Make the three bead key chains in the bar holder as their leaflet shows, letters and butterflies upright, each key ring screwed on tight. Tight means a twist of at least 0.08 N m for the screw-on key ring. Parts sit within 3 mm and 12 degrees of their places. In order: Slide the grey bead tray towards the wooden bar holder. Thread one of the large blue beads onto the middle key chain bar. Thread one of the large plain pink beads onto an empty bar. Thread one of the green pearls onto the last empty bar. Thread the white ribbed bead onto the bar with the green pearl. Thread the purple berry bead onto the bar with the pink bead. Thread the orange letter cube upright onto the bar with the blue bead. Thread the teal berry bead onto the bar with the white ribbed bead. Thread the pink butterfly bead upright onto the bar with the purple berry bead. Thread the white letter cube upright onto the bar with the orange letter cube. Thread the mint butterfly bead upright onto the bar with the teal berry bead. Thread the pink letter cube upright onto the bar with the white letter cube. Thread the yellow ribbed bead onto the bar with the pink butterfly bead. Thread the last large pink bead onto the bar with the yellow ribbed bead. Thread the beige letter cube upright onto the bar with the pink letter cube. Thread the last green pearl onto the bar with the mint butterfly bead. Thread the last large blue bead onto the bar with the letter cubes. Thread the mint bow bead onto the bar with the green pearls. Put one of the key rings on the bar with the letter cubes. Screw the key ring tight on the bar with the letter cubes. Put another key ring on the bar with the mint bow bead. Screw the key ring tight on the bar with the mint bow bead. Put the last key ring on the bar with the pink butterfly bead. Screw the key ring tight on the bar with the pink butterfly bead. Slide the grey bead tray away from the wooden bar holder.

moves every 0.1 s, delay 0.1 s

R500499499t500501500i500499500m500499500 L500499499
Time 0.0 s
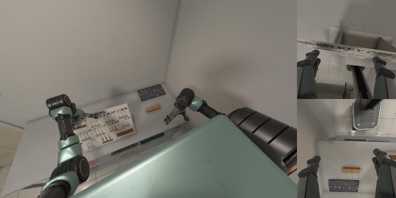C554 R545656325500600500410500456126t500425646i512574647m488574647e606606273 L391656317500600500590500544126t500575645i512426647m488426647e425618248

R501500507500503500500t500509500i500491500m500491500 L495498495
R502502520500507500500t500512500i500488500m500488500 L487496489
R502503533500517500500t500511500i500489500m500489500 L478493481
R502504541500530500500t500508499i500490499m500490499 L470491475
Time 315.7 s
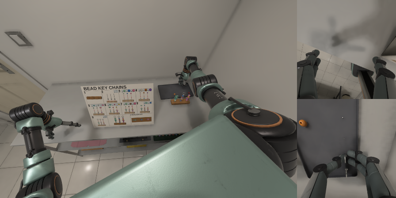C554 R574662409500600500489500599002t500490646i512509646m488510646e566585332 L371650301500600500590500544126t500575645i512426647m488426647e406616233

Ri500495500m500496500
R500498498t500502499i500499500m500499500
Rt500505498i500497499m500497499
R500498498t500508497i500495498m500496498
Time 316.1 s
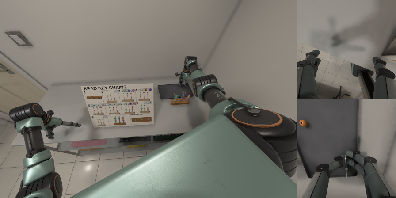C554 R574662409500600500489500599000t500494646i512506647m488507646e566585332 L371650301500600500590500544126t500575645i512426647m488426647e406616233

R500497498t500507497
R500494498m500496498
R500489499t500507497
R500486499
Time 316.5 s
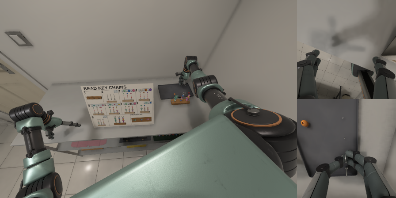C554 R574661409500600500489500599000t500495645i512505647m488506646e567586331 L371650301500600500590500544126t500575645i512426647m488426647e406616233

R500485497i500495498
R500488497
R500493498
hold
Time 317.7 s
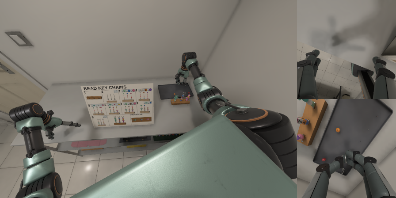C554 R564648399500600500430500571000t500496645i512505646m488506646e575598320 L371650301500600500590500544126t500575645i512426647m488426647e406616233

R489488481500458501500
R489488480500457501500
R490489481499458500500
R491489480499458500500
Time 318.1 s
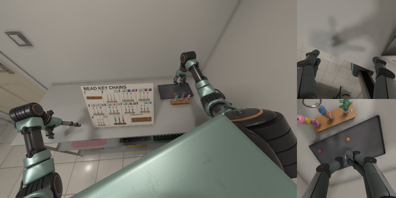C554 R559643391500600500401500515000t500496645i512505646m488506646e579601316 L371650301500600500590500544126t500575645i512426647m488426647e406616233

R491488479500457500500
R492488479500458500500
R492489478500457500500
R493489478500457500500
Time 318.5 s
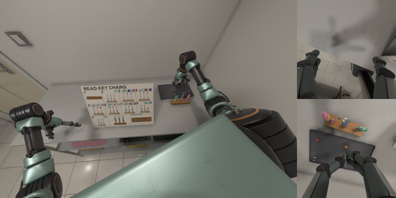C554 R555638382500600500413500451000t500496645i512505646m488506646e584603311 L371650301500600500590500544126t500575645i512426647m488426647e406616233

R494490478499457500500
R494490477499456500500
R495491476500459500500
R496492471500464500500
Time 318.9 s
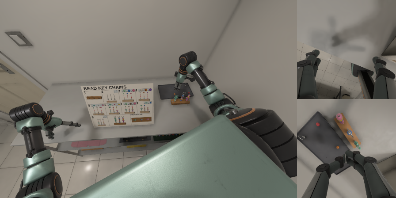C554 R553634373500600500460500408000t500496645i512505646m488506646e589602308 L371650301500600500590500544126t500575645i512426647m488426647e406616233

R497495468499470500500
R499503477499483501500
R500510488500494501500
R500508496
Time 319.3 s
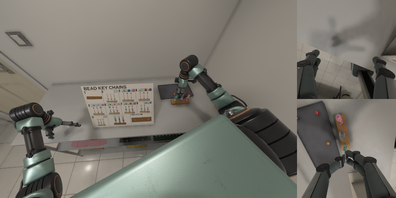C554 R552635362500600500495500400000t500496645i512505646m488506646e597600302 L371650301500600500590500544126t500575645i512426647m488426647e406616234

hold
hold
hold
hold
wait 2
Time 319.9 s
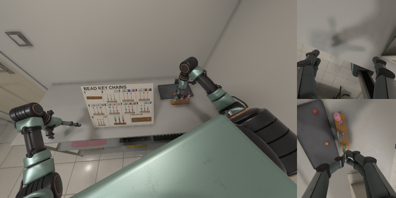C554 R551636362500600500495500400000t500496645i512505646m488506646e598600301 L371650301500600500590500544126t500575645i512426647m488426647e406616234

R501500499
hold
R500499499
hold
hold
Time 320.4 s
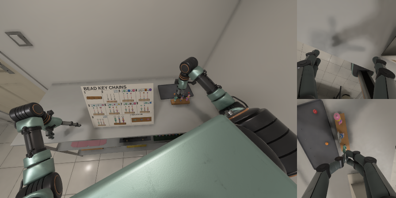C554 R552636362500600500495500400000t500496645i512505646m488506646e598600301 L371650301500600500590500544126t500575645i512426647m488426647e406616234

R501499500
R502500502
R503501502
R502501501
R501501499
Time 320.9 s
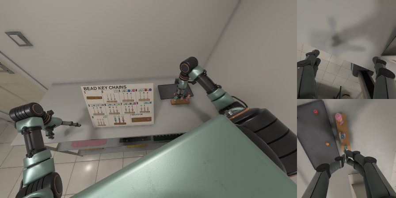C554 R552637363500600500495500400000t500496645i512505646m488506646e598600301 L371650301500600500590500544126t500575645i512426647m488426647e406616234

R500501499
R500502499
hold
R500499499
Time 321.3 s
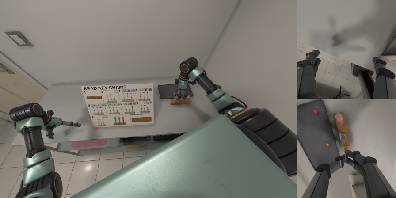C554 R552638363500600500495500400000t500496645i512505646m488506646e598601301 L371650301500600500590500544126t500575645i512426647m488426647e406616234

hold
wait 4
Ri500495498
R501499498t500504498i500497499m500497499
Rt500499500i500501500m500501500
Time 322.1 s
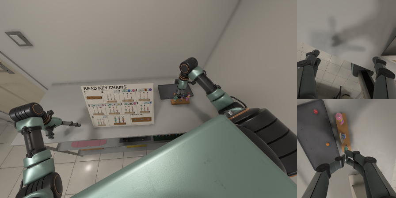C554 R552638363500600500495500400000t500496645i512505646m488506646e598601301 L371650301500600500590500544126t500575645i512426647m488426647e406616234

Rt500498500i500502500m500502500
Rt500497500i500503500m500503500
Rt500496500i500504500m500504500
Rt500490500i500507500m500507500
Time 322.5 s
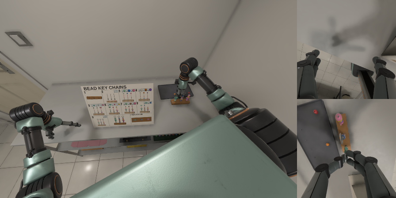C554 R552638363500600500495500400000t500494645i512507646m488508646e598600301 L371650301500600500590500544126t500575645i512426647m488426647e406616234

Rt500489500m500505500
Rt500490500
Rt500497500
Rt500501500i500501500
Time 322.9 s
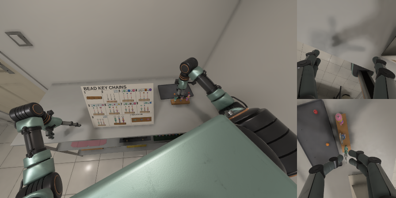C554 R552638363500600500495500400014t500482645i512513646m488513646e598600301 L371650301500600500590500544126t500575645i512426647m488426647e406616234

hold
R501499499
R502499498
R501499498499499499500
R500499499
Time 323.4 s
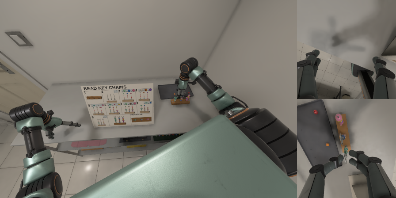C554 R553638363500600500495500400012t500484645i512514646m488514646e599600301 L371650301500600500590500544126t500575645i512426647m488426647e406616234

R500499499500500500500
hold
hold
Rt500504500i500495500m500496500
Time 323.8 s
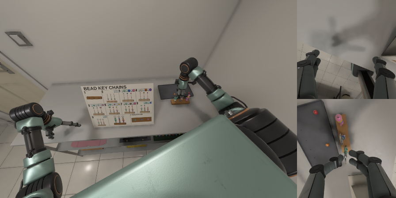C554 R553638363500600500495500400012t500484645i512514646m488514646e598600301 L371650301500600500590500544126t500575645i512426647m488426647e406616234

hold
Rt500504500i500495500m500496500
Rt500504500i500495500m500496500
Rt500504500i500495500m500496500
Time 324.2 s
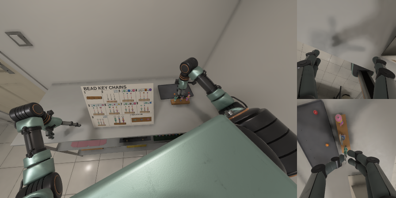C554 R553638363500600500495500400005t500488645i512509647m488510646e598600301 L371650301500600500590500544126t500575645i512426647m488426647e406616234

Rt500504500m500496500
R500499499500509500500t500504500i500497500m500496500
R500499499500522500500t500502499i500498499m500498499
R499499499500536500500t500506497i500495497m500495497
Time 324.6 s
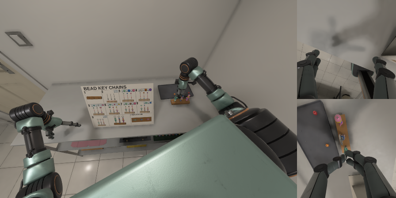C554 R553638363500600500490500400000t500492645i512505647m488507647e598601301 L371650301500600500590500544126t500575645i512426647m488426647e406616234

R499499499501548500500t500510495i500492496m500492496
R499499499501553500500
R500499499500554500500i500493497m500492497
R500499500500555500500
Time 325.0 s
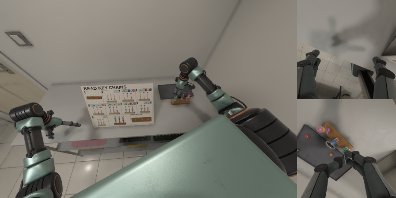C554 R552638363500600500431500427000t500494644i512503645m488505646e597601301 L371650301500600500590500544126t500575645i512426647m488426647e406616234

R500499500500555500500t500509496
R500499500500555500500
R500499500500555500500
R500499500500555500500
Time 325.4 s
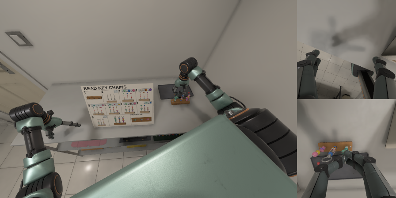C554 R552638363500600500400500502000t500494644i512502645m488505646e597601301 L371650301500600500590500544126t500575645i512426647m488426647e406616234

R500499500500556500500
R500499500501555500500
R501499500501555500500
R501499499500555500500
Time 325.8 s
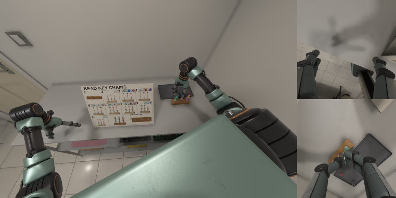C554 R552638364500600500434500575000t500494644i512502645m488505646e596602301 L371650301500600500590500544126t500575645i512426647m488426647e406616234

R501499499500555500500
R501499499500540500500
R501499499500518500500
hold
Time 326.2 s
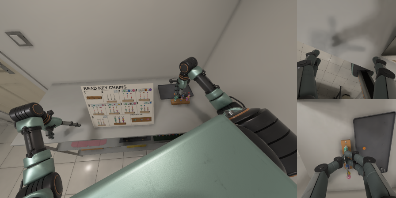C554 R552638364500600500503500600000t500494644i512502645m488505646e596601302 L371650301500600500590500544126t500575645i512426647m488426647e406616234

hold
Rt500506497i500496498m500494497
Rt500502499i500499499m500498499
Rt500499500i500501500m500501500
Rt500498500i500502500m500502500
Rt500496500i500503500m500504500
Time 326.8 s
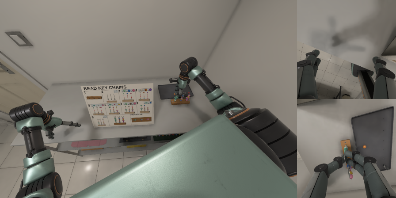C554 R553638364500600500507500600000t500493644i512504645m488507646e597601302 L371650301500600500590500544126t500575645i512426647m488426647e406616234

Rt500495500i500506500m500505500
Rt500493501i500508501m500506500
Ri500507501
Ri500505501
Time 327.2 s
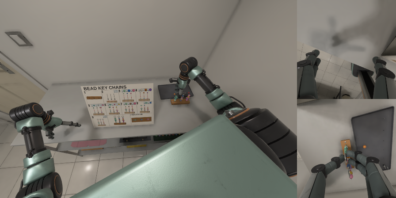C554 R553638364500600500507500600006t500487645i512510646m488512646e596601302 L371650301500600500590500544126t500575645i512426647m488426647e406616234

hold
R500497499500498500500
R499492499500490500500i500501500
R498487499500478500500
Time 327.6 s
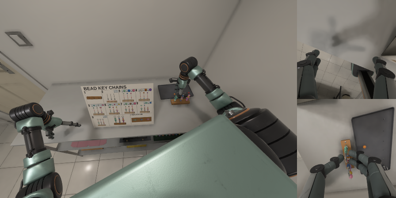C554 R552637364500600499503501600011t500485645i512513646m488513646e596601302 L371650301500600500590500544126t500575645i512426647m488426647e406616234

R499487498500463500500
R500489497500450500500
R501492497500444500500
R501496498500444500500
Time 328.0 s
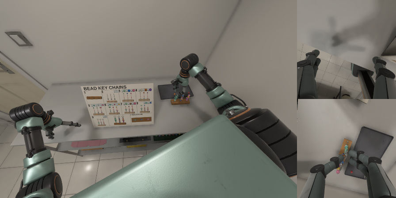C554 R552633364500600500445501584011t500485645i512514646m488513646e597600303 L371650301500600500590500544126t500575645i512426647m488426647e406616234

R501498498500445500500
R501499498500445500500
R501499498500444500500
R501499498500445500500
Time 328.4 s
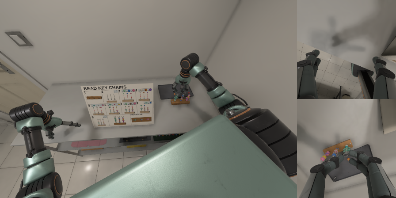C554 R552632363501600500401501515011t500485645i512514646m488513646e598599303 L371650301500600500590500544126t500575645i512426647m488426647e406616234

R501499499500444500500
R501499499500444500500
R501500499500444500500
R500501499500446500500
